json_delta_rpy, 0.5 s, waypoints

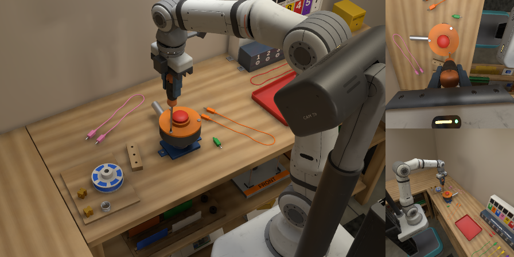R 481 118 1120, 0 0 -100, -99 -14 0, 31. Base. Camera -334 593 1920, 59 -39 -71, -53 -84 2

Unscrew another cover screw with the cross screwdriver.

{"arm": {"position": {"x": 2.6, "y": 1.8, "z": -2.1}, "rotation": {"roll": -0.1, "pitch": 0.1, "yaw": 53.6}, "grip": 0.20}, "base": {"forward": 0.1, "left": -0.1, "turn_left": 0.0}}
